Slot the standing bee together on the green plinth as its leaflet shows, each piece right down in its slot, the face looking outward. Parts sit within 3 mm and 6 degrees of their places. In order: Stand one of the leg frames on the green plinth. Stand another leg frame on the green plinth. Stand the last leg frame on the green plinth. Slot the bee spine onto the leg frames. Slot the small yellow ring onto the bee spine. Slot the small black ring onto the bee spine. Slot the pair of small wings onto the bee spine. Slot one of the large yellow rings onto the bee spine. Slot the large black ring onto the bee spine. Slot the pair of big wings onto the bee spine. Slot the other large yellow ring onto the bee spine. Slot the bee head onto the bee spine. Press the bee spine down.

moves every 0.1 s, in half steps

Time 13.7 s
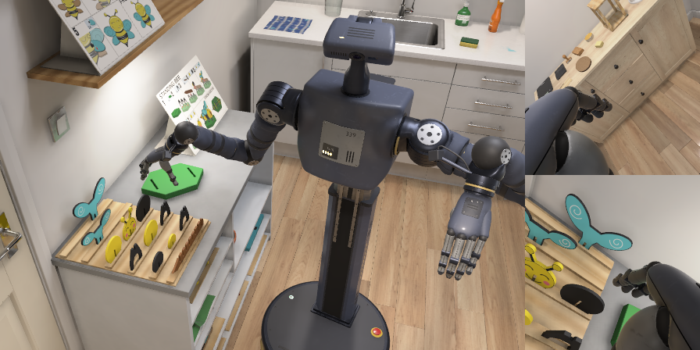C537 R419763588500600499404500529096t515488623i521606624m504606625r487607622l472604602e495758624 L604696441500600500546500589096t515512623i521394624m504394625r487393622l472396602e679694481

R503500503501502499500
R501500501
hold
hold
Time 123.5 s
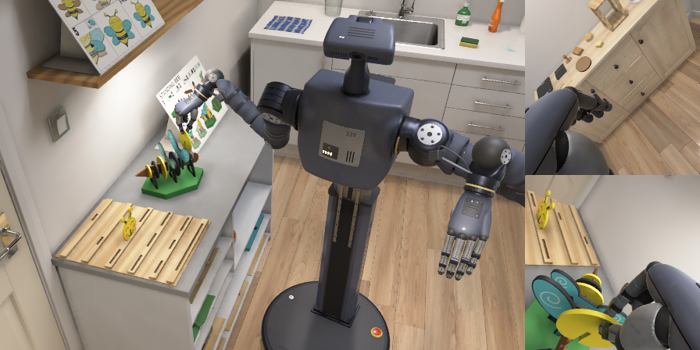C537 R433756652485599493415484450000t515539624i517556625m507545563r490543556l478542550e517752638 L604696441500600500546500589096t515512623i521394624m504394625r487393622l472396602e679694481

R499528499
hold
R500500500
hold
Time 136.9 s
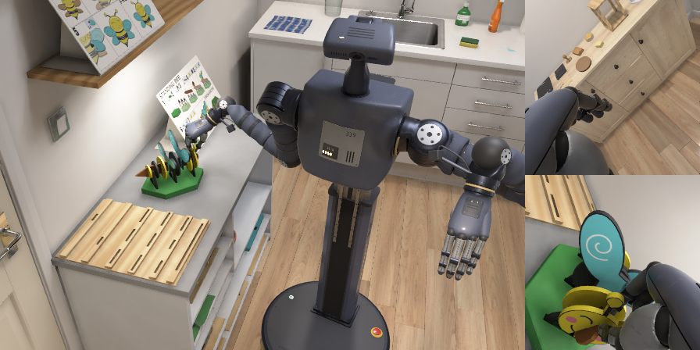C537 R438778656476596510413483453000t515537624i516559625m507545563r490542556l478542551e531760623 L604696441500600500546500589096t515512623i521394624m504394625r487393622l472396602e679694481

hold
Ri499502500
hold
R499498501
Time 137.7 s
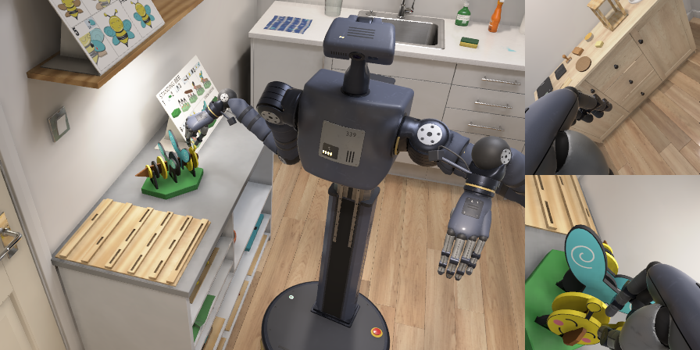C537 R440769657476596510413483453004t515534624i515562626m507544567r490541560l478540554e530759626 L604696441500600500546500589096t515512623i521394624m504394625r487393622l472396602e679694481

R536428520t500487501i499511500m499500506e514478532
R556436531t500479501i500519500r500500504l500500503e526474530
R566442535t500480500i500519500m499501503l500500502
R566448535m500500502r500500502
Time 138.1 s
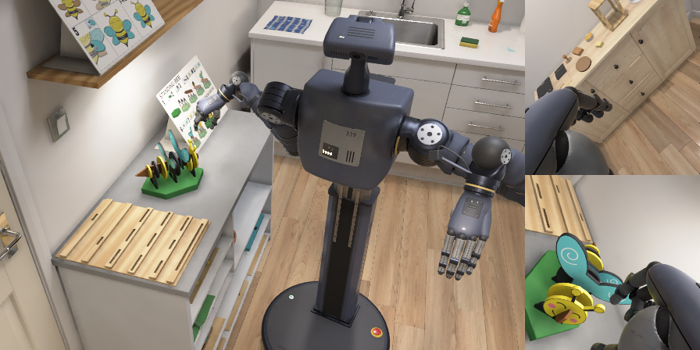C537 R450756662476596510413483453032t515515625i515579626m506544572r490541564l478540557e535753632 L604696441500600500546500589096t515512623i521394624m504394625r487393622l472396602e679694481

R553460528m500500502l500500501
R536472520l500500501e506492508
R517488511r500500501e493502502
R503498503l501499501
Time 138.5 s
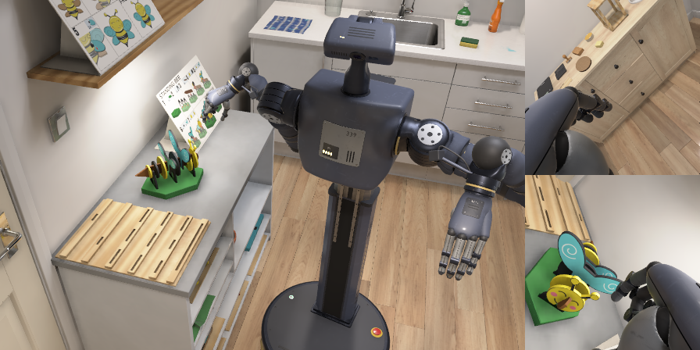C537 R459750667475596510413483453040t515509624i515584626m506544574r490541566l478540559e538751634 L604696441500600500546500589096t515512623i521394624m504394625r487393622l472396602e679694481

hold
R500500500
hold
hold
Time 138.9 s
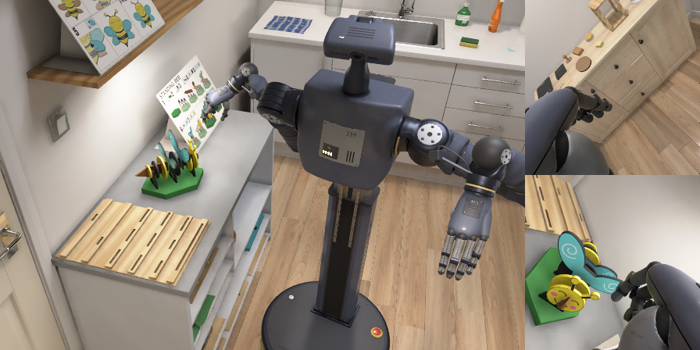C537 R459750667476596510413483453040t515509624i515584626m506544574r490540566l479539559e538751634 L604696441500600500546500589096t515512623i521394624m504394625r487393622l472396602e679694481

hold
hold
hold
hold
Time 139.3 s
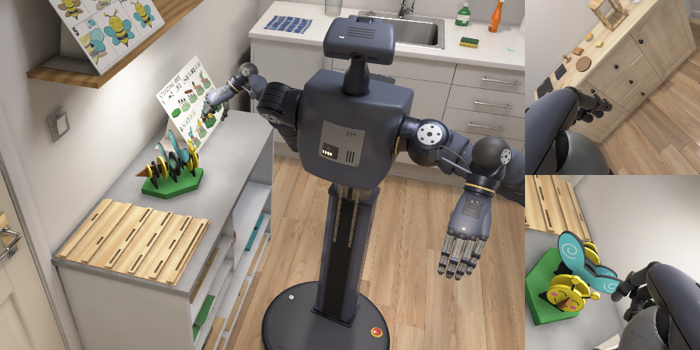C537 R458750667476596510413483453040t515509624i515584626m506544574r490540566l479539559e538751634 L604696441500600500546500589096t515512623i521394624m504394625r487393622l472396602e679694481

hold
hold
hold
hold
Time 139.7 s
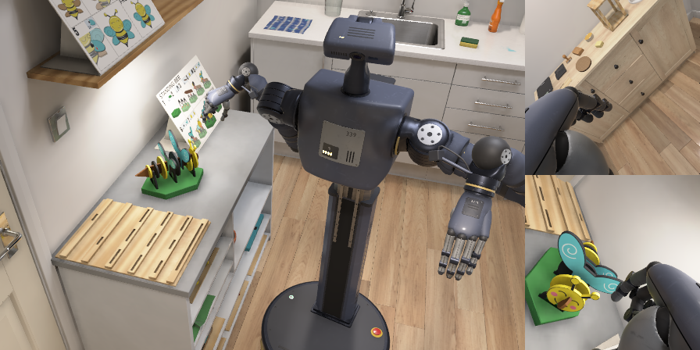C537 R458750667476596510413483453040t515509624i515584626m506544574r490540566l479539559e538751634 L604696441500600500546500589096t515512623i521394624m504394625r487393622l472396602e679694481

done
